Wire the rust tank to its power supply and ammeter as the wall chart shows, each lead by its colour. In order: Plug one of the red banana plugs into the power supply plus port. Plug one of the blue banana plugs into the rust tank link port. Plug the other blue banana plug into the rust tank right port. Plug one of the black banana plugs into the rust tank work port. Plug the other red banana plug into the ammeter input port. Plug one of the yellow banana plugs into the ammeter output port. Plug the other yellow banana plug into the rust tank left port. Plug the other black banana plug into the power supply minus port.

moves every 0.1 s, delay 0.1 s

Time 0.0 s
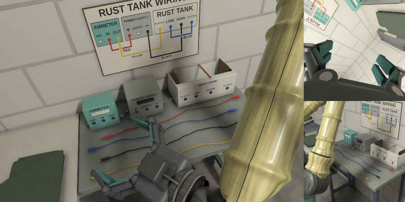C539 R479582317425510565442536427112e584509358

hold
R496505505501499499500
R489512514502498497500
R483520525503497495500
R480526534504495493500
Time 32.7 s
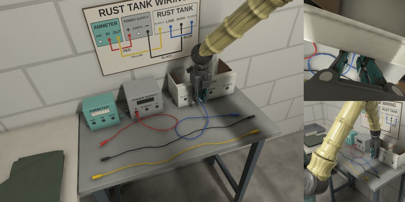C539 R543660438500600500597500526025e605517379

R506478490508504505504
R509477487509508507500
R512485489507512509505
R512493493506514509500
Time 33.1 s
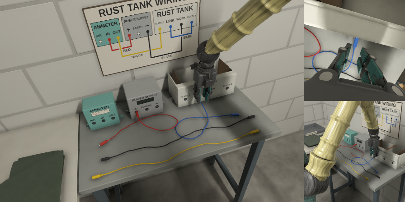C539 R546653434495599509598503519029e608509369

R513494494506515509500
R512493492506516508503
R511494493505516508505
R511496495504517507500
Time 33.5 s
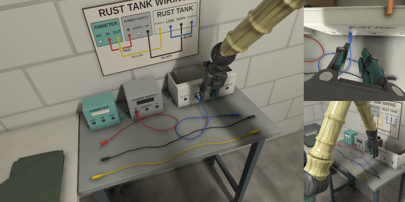C539 R551650431485597521599516498036e609502358

R511498495502518506500
R510497494501518505500
R509497494500518505500
R509498495498518504500
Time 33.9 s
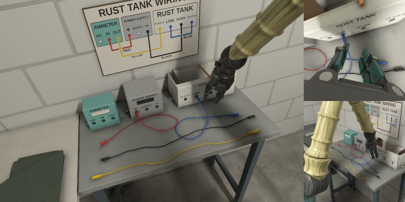C539 R555649429483594529594525476038e605499349

R509499495497517505503
R508500494497517505500
R508500495497518505500
R508500495497518505500
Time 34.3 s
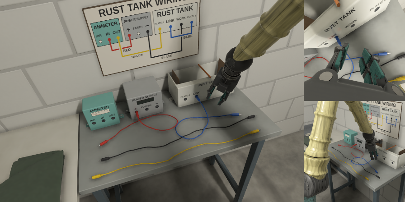C539 R559648426484594531580531449041e603497344

R508500495497517506500
R508500495497517506500
R509501496497518506500
R509503495498518505500
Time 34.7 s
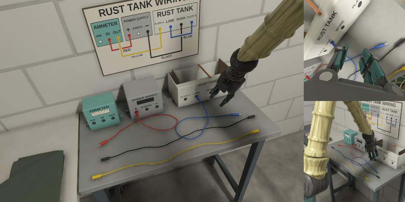C539 R563648424484594532561534429041e602496342

R510504494498517505500
R511505493497517505500
R512506493497518505500
R513509493497518504500
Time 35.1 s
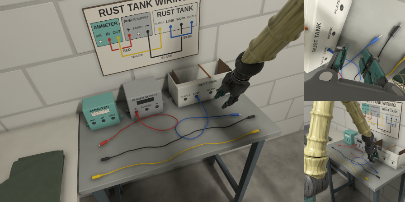C539 R567650422485593533537536414041e601496340

R513511492496518503500
R514512491495517503500
R515512491496516504500
R513511493497514503500
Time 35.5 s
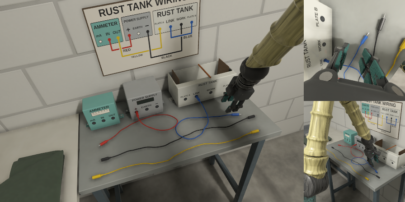C539 R573654418488594531511532406041e598496340

R510508495497511502500
R505505496498506501500
R502502498499503501500
hold
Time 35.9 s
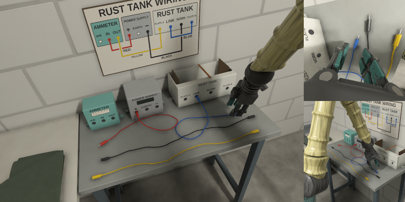C539 R577658416490595529494529404041e599497342

R500500500
hold
hold
R499504503496500498483e491504505
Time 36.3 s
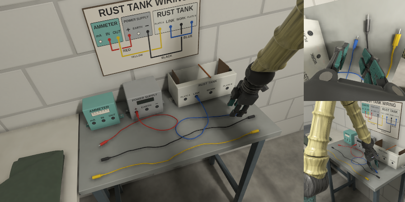C539 R577658415489595529492528404041e599497343

R498508506492501496500e481508510
R496512509489502495500e473513514
R496513510487502495500e471516517
R497513508488501496500e474517518
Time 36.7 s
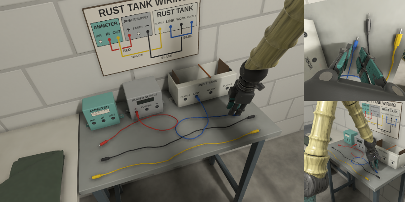C539 R577661418494598519492518402024e592500347

R498513506490500496500e480515518
R499513503492500496500e485514516
R500512501494501497500e490512513
R500509500497500499500e494507509
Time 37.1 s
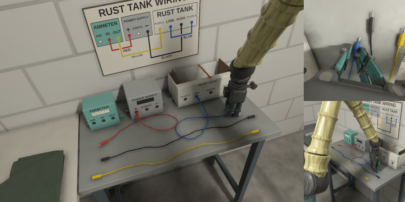C539 R576666420499600504492504400024e584507355

R500505500499500500500
hold
hold
R500503499500500500476
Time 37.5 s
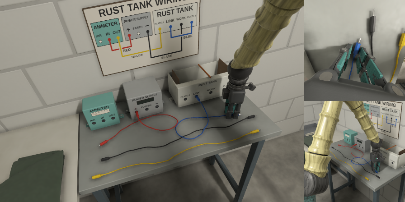C539 R576669421500600500491500400024e582509357

hold
hold
hold
hold
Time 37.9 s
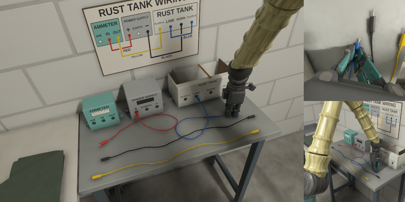C539 R576669420500600499491500400010e582509357

hold
R500489501502498500500
R501477503505495500500
R503474504508490500500
R503479506511487500500
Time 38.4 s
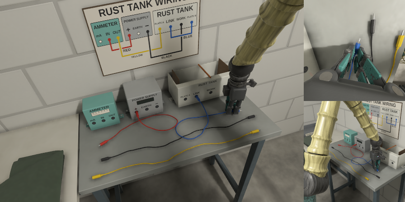C539 R576663421500600504497504400010e583506353

R503485509512485500500
R503487508512485500500
R504488507511485501500
R504488507510484501500
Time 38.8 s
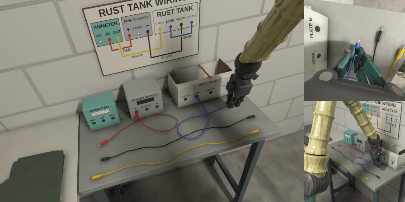C539 R578657424499598519516519403010e589501346

R504491507508483500500
R503492506506483499500
R503494505505482497500
R503494505505482497500
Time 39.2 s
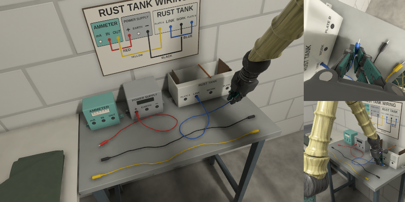C539 R579653427492595530539530413010e601498345

R503496505504482496500
R503497504503482495500
R503498504502482494500
R503499503502482493500
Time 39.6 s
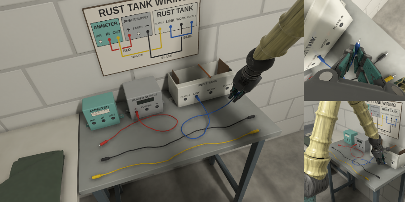C539 R581651429489594532566531432010e608497347

R503500503503483493500
R503500502503483494500
R503500502502482494500
R504501503501482494500
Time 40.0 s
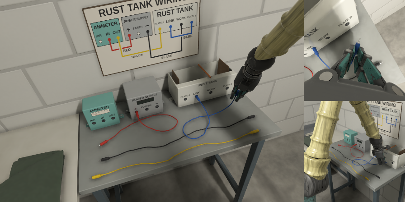C539 R582651431490594533584526453010e611497348

R503502503501482494500
R503503502500482495500
R504503502499482495500e525505513
R505503502498482495500e527506515
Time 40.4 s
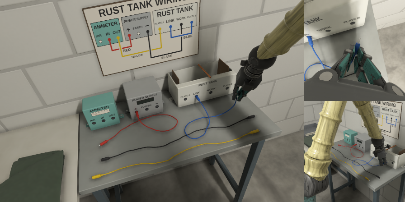C539 R584652432489595530595519474010e618498352

R505505502496482494500e526507517
R505506502495483494500e525509519
R506507501493484493500e524512521
R506507502492485493500
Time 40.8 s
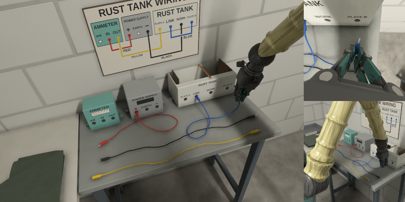C539 R586655433490597521599510503010e629501358

R505508502491485492500
R504508503491487492500
R501507507492491494500
R499506509492495496500
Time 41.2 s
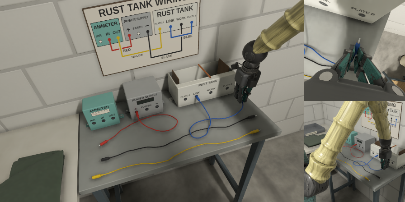C539 R588658434498600506597501523010e637507368

R499504507495498497500
R499501504
R499499501
R499499500
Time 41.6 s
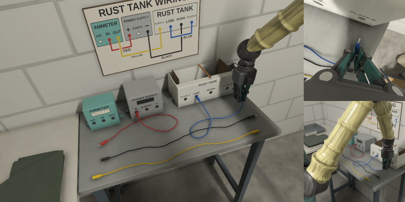C539 R588660437501600499597499525010e637511374

hold
hold
hold
hold
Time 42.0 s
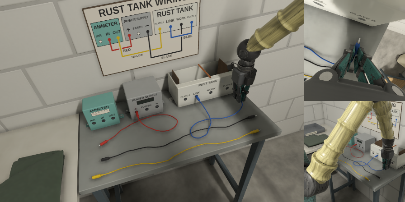C539 R588660437501600500597499525010e637511374

hold
R493500509
R487499518500499500500
R487500521
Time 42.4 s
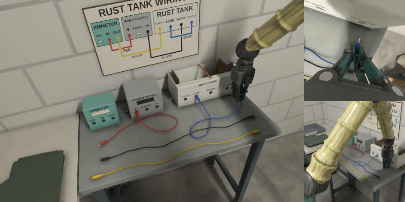C539 R586659439501600500597499526010e636512375

R492500517
R495499513
R495499512
R495500514e501507508
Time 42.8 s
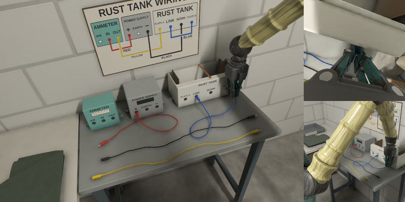C539 R583660446501600499596500526010e634515379

R496499514e502506508
R497500511e500504505
Re499501501
hold
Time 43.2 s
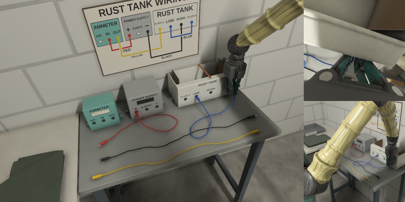C539 R583660449501600498596499526010e634517382

hold
R499500503
R500500499
hold
R500499499
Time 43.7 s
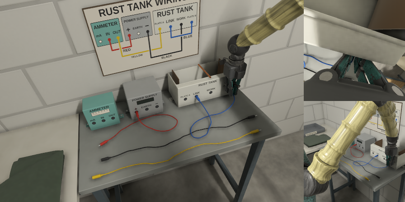C539 R583660449501600499597499526010e634517381

hold
hold
R500499499500500500514
hold
hold
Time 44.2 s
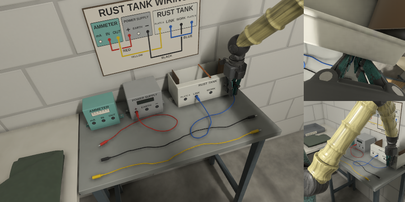C539 R583660449501600499597499526013e634517381

hold
hold
hold
R501488493505502502500
R503478487509504504505
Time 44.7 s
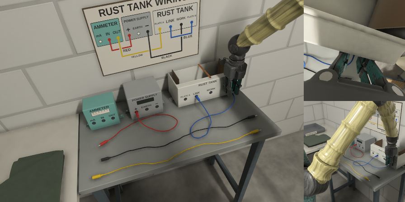C539 R583660449501600499597499526025e634516381

R504476482510508506500
R504485483510512508509
R504492485510514508500
R504493485509514507503
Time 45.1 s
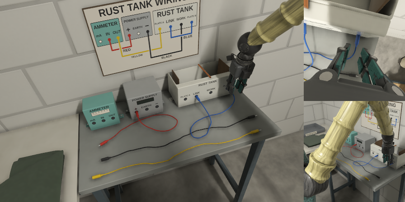C539 R584652442493599514599504515034e635506367

R504492485508515506500
R504494485507517506500
R503497486504518506500
R503498487502518505503
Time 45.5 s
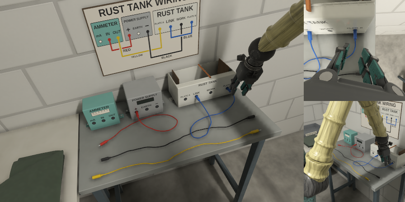C539 R586649436489595529599513493037e626499354

R504497488501518505500
R503497488500518506500
R503499489499518506500
R503500490498518506500
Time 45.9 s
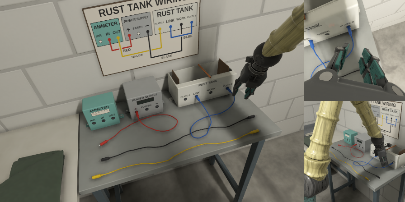C539 R587648431490594534593521470040e618495346

R502501489497517506500
R502501489497517506500
R503501489497517506500
R503503488497518506500
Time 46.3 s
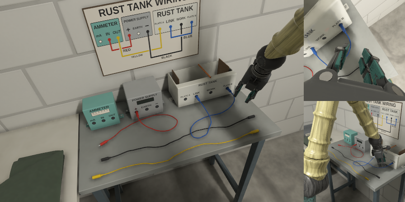C539 R588648427491594534579528446040e615494342

R504505486497518505500
R504506485497518505500
R504509484495518504500
R505511483494517503500
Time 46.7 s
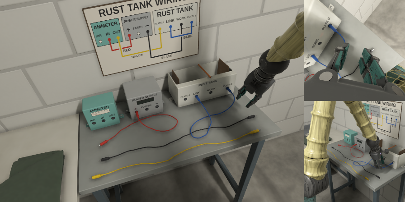C539 R590650420492594533556531424040e611494339

R505513482493516503500
R504514482493516503500
R504512485493514502500
R503509489495510502500
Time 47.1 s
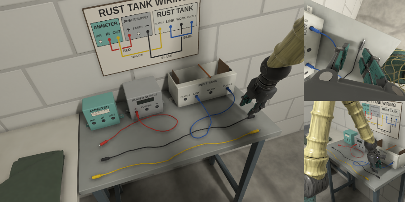C539 R592655413494597525533526409040e607494340

R501505493497506501500
R501502497
R500501499
hold
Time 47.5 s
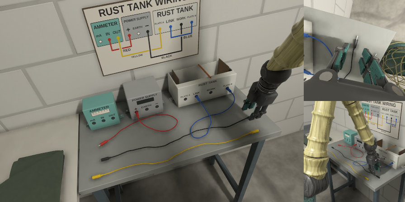C539 R592658409495598521523522405040e605495341

hold
hold
R499506504495500499484e500505513
R498513508490500498500e495511525
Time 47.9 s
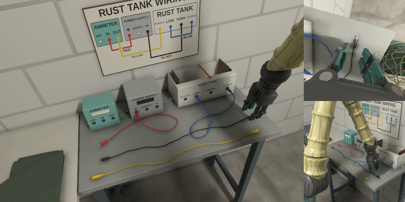C539 R592658409495598521524522405040e605495341

R498517510488500497500e489514530
R498517508489500496500e487515528
R498516504492500497500e490514525
R499515502494500498500e493512520
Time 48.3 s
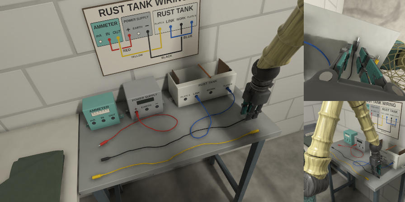C539 R592665413499600505524505403024e602501353

R500510501e496507513
R500506500e498504506
R500503499500500500490e499502503
R500503499500500500476e499502501
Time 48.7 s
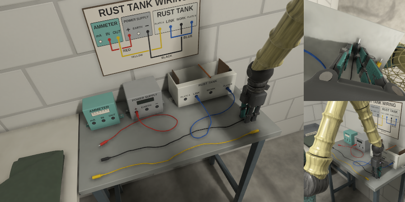C539 R592669413500600500524499403024e601504359

Re499501501
hold
hold
hold
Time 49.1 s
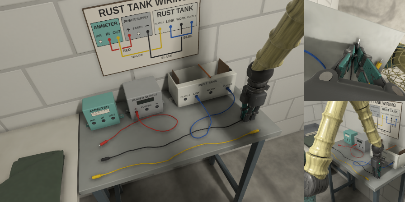C539 R592669414500600500524500403010e600504359

R498489501502498500500
R496476504504495500500
R492473507508491500500
R489479510512488501500
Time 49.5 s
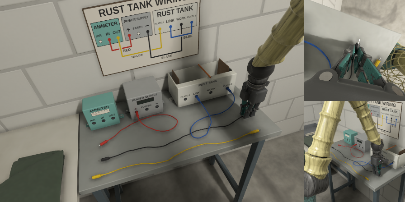C539 R591663415500600504529504404010e601502354

R488485513513487501500
R489486513513486501500
R489487511512485502500
R488488511511484502500
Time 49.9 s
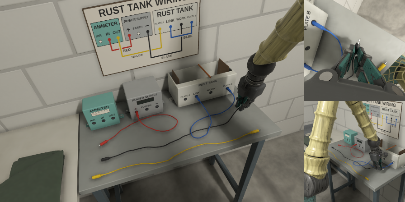C539 R586656420497597522548521415010e602498346

R489490510509483500500
R489492509507483499500
R490494507505483498500
R491495506504482497500
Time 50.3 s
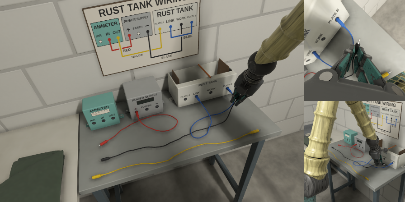C539 R581652425490594532567530433010e607496344

R492497506504482495500
R493499505503482495500
R493500503503482494500
R494500503502482494500
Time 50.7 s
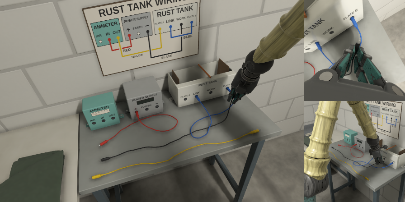C539 R578651427488593534585527455010e610496346

R493501502501482494500
R492502502501482495500
R492503502500482495500
R493503501498482495500
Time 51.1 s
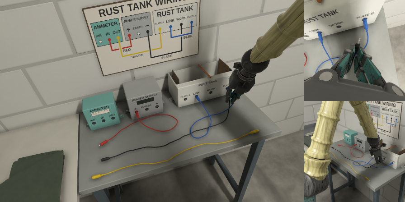C539 R575652428487594532596520480010e612497349

R493505499496483494500
R492506499495484493500e516509521
R492507499493484493500e515511525
R492508499491485492500e512513526
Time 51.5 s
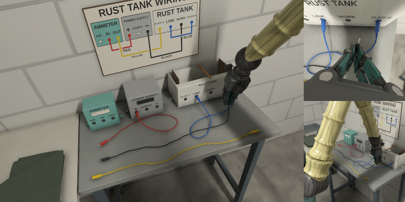C539 R572654428488596523599512502010e619500357

R492509498490487492500e507515527
R492509500491488492500e503516526
R493507504491491493500e502516526
R495506508492495495500e502517524
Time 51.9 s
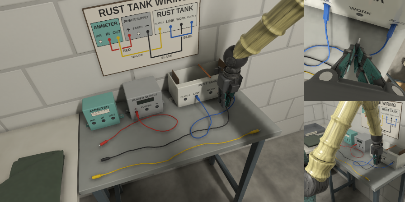C539 R568658428497600506597501523010e622506368

R497504507495498498500
R498501504
R499499501500500500500
hold
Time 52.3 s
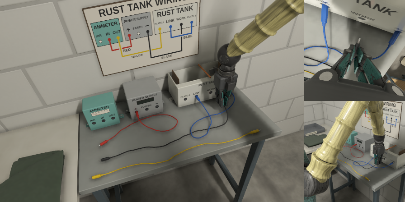C539 R567659431500600499597500526010e623511374

hold
hold
hold
hold
hold
